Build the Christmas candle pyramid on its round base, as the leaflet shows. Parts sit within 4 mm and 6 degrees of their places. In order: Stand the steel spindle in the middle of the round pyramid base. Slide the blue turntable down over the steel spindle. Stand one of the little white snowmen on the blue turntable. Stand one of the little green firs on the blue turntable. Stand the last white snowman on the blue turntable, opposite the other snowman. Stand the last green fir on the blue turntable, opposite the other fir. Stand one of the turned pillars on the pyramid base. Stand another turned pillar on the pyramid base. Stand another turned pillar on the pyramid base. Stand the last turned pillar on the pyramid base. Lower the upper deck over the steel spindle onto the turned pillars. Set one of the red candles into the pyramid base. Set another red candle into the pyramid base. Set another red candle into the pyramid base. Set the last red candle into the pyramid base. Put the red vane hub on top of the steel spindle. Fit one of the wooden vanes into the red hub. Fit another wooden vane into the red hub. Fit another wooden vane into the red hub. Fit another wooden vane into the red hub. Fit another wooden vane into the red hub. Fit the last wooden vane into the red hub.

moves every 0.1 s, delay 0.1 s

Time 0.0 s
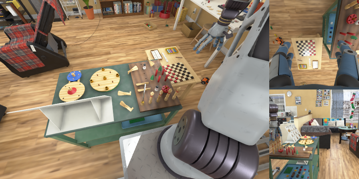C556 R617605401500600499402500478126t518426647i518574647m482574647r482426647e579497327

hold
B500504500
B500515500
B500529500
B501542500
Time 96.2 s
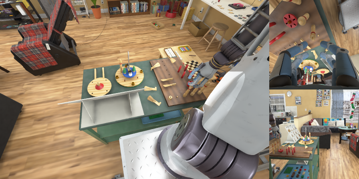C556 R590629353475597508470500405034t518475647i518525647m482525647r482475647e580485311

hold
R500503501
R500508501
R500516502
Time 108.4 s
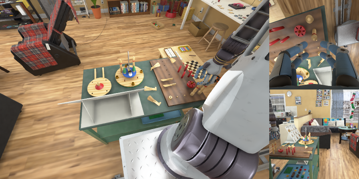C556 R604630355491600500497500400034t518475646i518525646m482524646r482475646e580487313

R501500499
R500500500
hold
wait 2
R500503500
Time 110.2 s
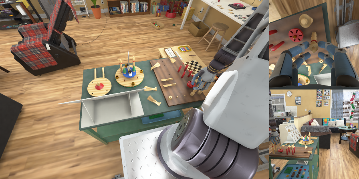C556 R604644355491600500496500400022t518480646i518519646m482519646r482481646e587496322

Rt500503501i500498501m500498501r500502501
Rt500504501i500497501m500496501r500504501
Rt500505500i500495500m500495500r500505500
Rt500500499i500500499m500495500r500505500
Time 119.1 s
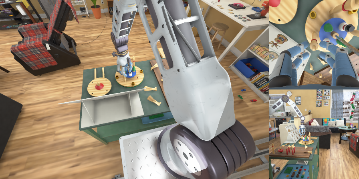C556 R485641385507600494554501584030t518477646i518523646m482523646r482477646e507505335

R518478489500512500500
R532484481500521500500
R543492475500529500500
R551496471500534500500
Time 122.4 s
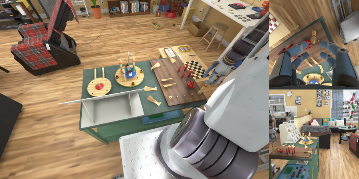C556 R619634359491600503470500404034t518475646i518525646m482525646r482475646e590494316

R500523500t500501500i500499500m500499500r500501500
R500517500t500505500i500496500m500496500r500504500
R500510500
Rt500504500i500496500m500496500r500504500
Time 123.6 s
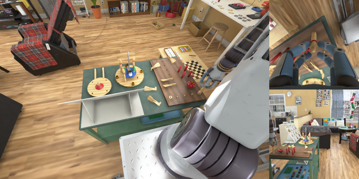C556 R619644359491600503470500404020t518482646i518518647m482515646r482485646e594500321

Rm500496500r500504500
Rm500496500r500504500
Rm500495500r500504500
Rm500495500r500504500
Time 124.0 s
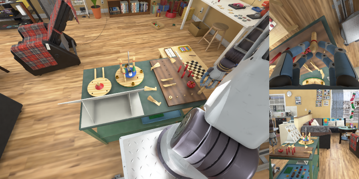C556 R619644359491600503470500404022t518481646i518519647m482511646r482489646e594500321

Rm500495500r500505500
Ri500499500m500498500r500502500
Rt500505499i500492498m500494497r500506497
Rt500501501i500498500m500498500r500502500
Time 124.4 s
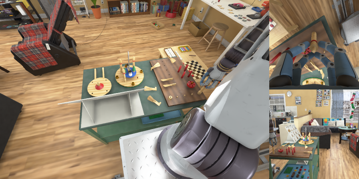C556 R619644359491600503470500404022t518481646i518519647m482507647r482493647e594500321

Rt500503500i500497500m500498500r500503500
Rt500502499i500497499m500496498r500504498
Rt500508497i500489496m500488494r500512494
Rt500511496i500483493m500482491r500517491
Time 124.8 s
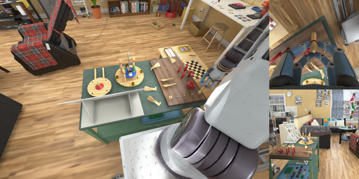C556 R619644359491600503470500404017t518483646i518516647m482507647r482493647e594500321

Rt500511496r500517491
Rr500517492
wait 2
R500499500
R500497500
R500493500
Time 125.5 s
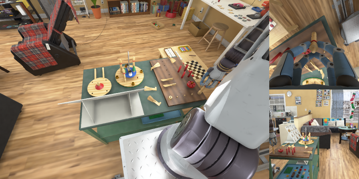C556 R619644359491600503470500404013t518485646i518514646m482505646r482494646e594500320

R499488500
R498482501
R496478502500497499500
R487477504499491500500
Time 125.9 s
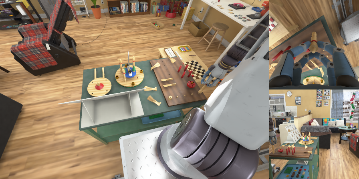C556 R618639360491600503470500404013t518485646i518514646m482505646r482494646e592496318

R475477507499484500500
R461480512500476500500
R450483515500469500500
R444486517500465500500
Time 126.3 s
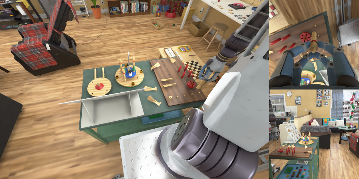C556 R611630362492600501488500401013t518485646i518514646m482505646r482494646e582490317

R441488518500463501500
R440491518500462501500
R439494518500463500500
R439497518500463500500
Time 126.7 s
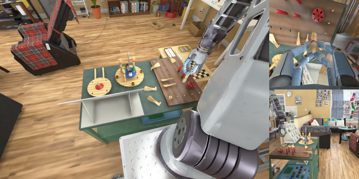C556 R586624369492600496541500409013t518485646i518514646m482505646r482494646e567486319

R439499519500463501500
R439500518500463501500
R439502518500463501500
R439504518500463501500
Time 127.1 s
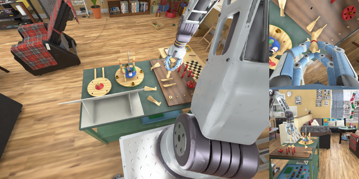C556 R556623378496600492587499451013t518485646i518514646m482505646r482494646e551487324

R439505518500463500500
R440507518500464500500
R442509517500465501500
R449512515500469501500
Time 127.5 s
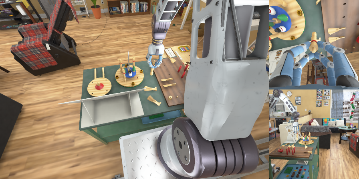C556 R529625386501600491600499506013t518485646i518514646m482505646r482494646e536491330

R458513512500474501500
R473514509501483501500
R485513505501491501500
R494509502500496500500
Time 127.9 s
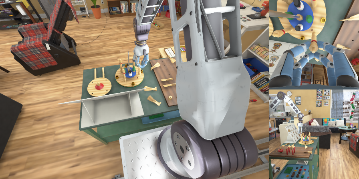C556 R512630391504600491591500542013t518485646i518514646m482505646r482494646e525498335

R498505501
R500503500
hold
hold
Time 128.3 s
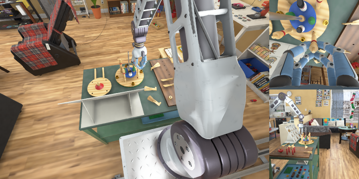C556 R510634392504600492588500547013t518485646i518514646m482505646r482494646e523500337

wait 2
R500501500
R500504500
R499509500500500501500
R499512500
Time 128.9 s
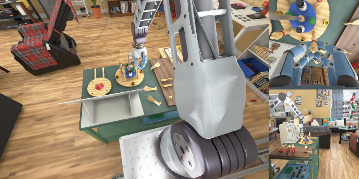C556 R510635392504600492589500547013t518485646i518514646m482505646r482494646e523501337

R500513499
R500511500
R499507500
R499504500
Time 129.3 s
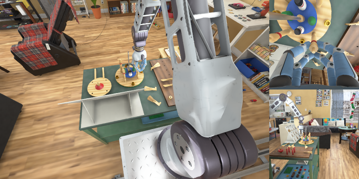C556 R509640392503600492589501547013t518485646i518514646m482505646r482494646e523504339

hold
hold
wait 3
R500502500
R500503500
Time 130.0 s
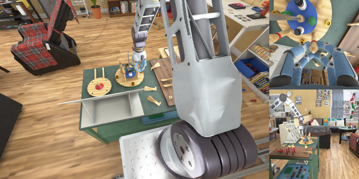C556 R509641392503600492588501547013t518485646i518514646m482505646r482494646e522504340

hold
hold
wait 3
R500502500
R500505500
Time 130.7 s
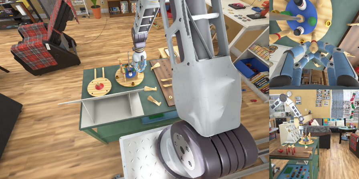C556 R509642392503600492588501547013t518485646i518514646m482505646r482494646e522505340

R500506500
R500504500t500507497i500489496m500487494r500513494
R500502500t500503499i500496499m500495498r500504498
Rt500499500i500501500m500501500r500499500
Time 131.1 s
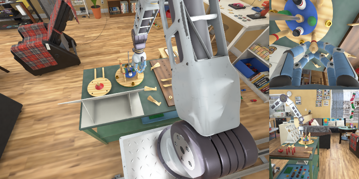C556 R509644392503600492588501547013t518485646i518514646m482505646r482494646e522506341

hold
Rt500499500i500501500m500501500
Rt500499500i500501500r500499500
Rt500497500i500503500m500502500r500497500
Rt500493500i500507500m500508500r500492500
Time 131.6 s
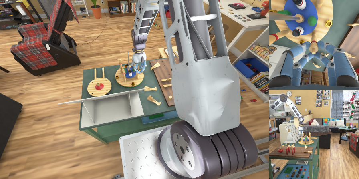C556 R509644392503600492588501547017t518483646i518516646m482507647r482493647e522506341

Rt500492501i500508501m500513500r500487500
Rm500514500r500487500
Rt500499500i500502500
Rm500505500r500496500
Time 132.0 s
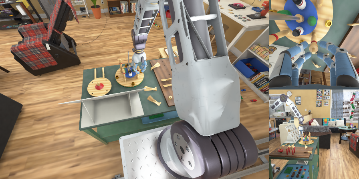C556 R509644392503600492588501547032t518475647i518523647m482518647r482481647e522506341

Rt500502500i500499500
hold
hold
hold
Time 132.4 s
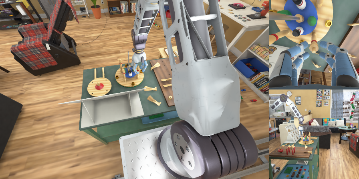C556 R509644392503600492588501547030t518477647i518523647m482523647r482477647e522506341

hold
R500498500
R500496500
R500490500
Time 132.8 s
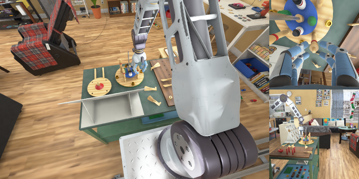C556 R509644392503600492588501547030t518477647i518523647m482523647r482477647e522506341

R499483500t500499500i500501500m500501500r500498500
R497474497500502500500t500496500i500504500m500504500r500495500
R494468494500504500500m500504500
R488463488500507500500t500497500
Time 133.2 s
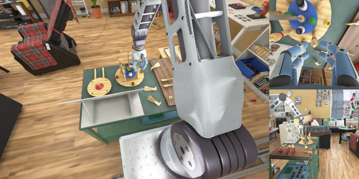C556 R509636391503600492589501546032t518476647i518524647m482524647r482476647e523501337

R481463485499510500500i500502500
R475465487499512500500
R472471495500515500500
R473481510500516500500
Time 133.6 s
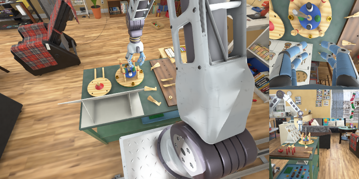C556 R501620386502600491595501533038t518473647i518527647m482527647r482473647e521492327

R478491524500515500500
R486499530499512500500
R493502529500510500500
R498503521500506500500
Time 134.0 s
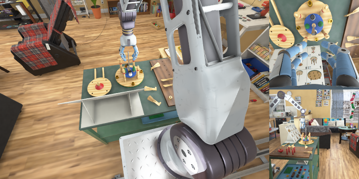C556 R491615394501600491599500511039t518473647i518528647m482527647r482472647e517495329

R499501511500503500500
R500500505
hold
R500500500
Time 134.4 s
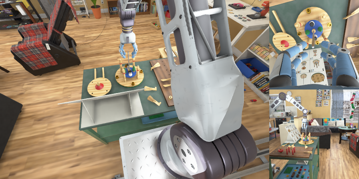C556 R491616400501600491600500505039t518473647i518528647m482527647r482472647e517499333

hold
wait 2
R500498500
R500494500
R500487498
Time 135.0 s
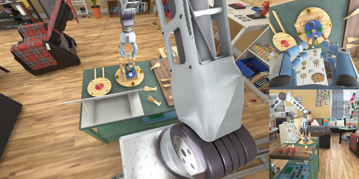C556 R491615400501600491600500505039t518473647i518528647m482527647r482472647e517499333

R500481495500498500500
R499482487500493500500
R497488477500487500500
R491501467500481500500
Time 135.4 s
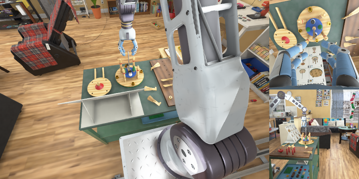C556 R491609397501600491600500510039t518473647i518528647m482527647r482472647e518494329

R485514463500477500500
R475524465500474500500
R466529470500473500500
R459534475500474500500
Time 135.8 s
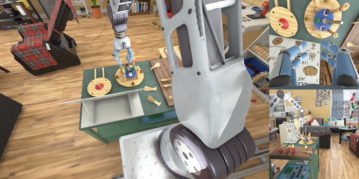C556 R482615381504600493588500547039t518473647i518528647m482527647r482472647e513490322

R456534478500474500500
R454535480500473500500
R453535481500474500500
R454534483500474500500
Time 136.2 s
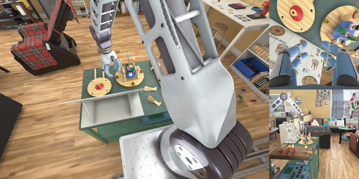C556 R463630371507600495563500578039t518473647i518528647m482527647r482472647e499497323

R455533487500474501500
R458533497500474501500
R461531509500475500500
R468526516500478500500
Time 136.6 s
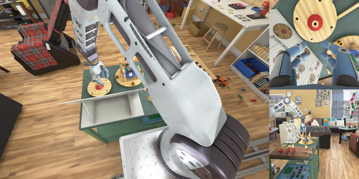C556 R444645368509600497528500596039t518473647i518528647m482527647r482472647e484510324

R475520517500482501500
R485512513500489501500
R492506507500495501500
R497502503501498501500
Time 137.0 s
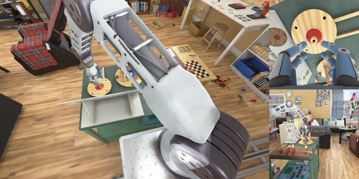C556 R434652374509600499505501600039t518473647i518528647m482527647r482472647e476523327

hold
R500500500500500500500
hold
hold
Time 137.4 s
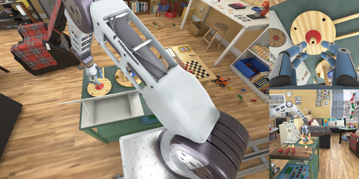C556 R434653375509600500504500600039t518473647i518528647m482527647r482472647e476524328

R503505499
R505510498
R505517498
R504521498t500502500i500498500m500498500r500502500
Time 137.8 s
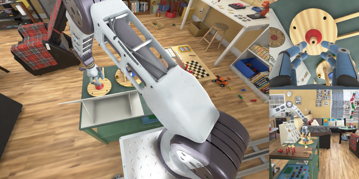C556 R435656374509600499504500600039t518473647i518528647m482527647r482472647e476525328

R503519499t500505500i500495500m500495500r500505500
R501512499t500502500i500498500m500498500r500502500
R500506500t500506498i500492498m500492498r500508498
Rt500502500i500498500m500498500r500502500
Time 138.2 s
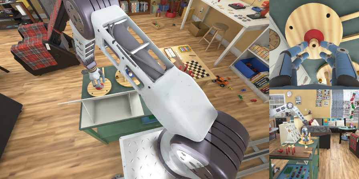C556 R436663374509600499504500600032t518476647i518525647m482524647r482476647e475529330

Rt500503499i500496499m500495499r500505499
Rt500507498i500490497m500490497r500510497
Rt500502500i500498500m500498500r500502500
Ri500503501m500498501r500502501
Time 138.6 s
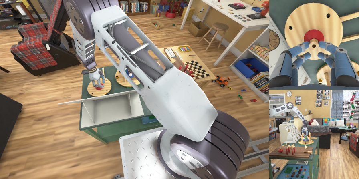C556 R436663374509600499504500600022t518481645i518519645m482518645r482482645e475529330

Rt500499501i500501501m500502502r500498502
Rt500506498i500489497m500491497r500509497
Rt500514494i500478491m500480491r500520491
Rt500518493i500474489m500476489r500524489
Ri500477489m500484492r500516492
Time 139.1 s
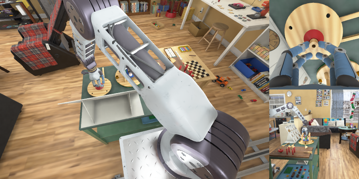C556 R436663374509600499504500600019t518482646i518517645m482508643r482491643e475529330

Ri500476490
Rt500517493r500513494
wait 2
R500498500
R500496500
R500492500
